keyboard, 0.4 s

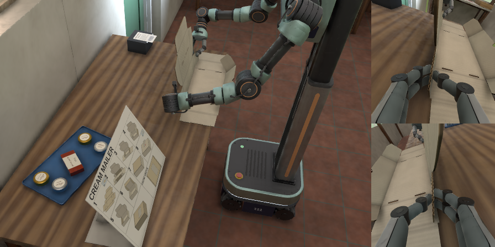R 110 1107 1678, -17 55 -82, -93 19 32, 0, tips 0 -8 145, 12 7 146, -12 6 146. L 34 1111 1315, 19 55 82, 98 -20 -10, 0, tips 0 5 145, 12 -8 146, -12 -10 146. Base. Camera 1944, 3 70 72, 100 -5 0

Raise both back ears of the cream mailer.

R> d4 r4 s4 i3 e14 l3 thumb 0 -3 1 index 0 3 1 middle 0 1 1 L> d11 r4 w2 k4 q16 l2 thumb 0 2 2 index 0 -2 1 middle 0 -1 1
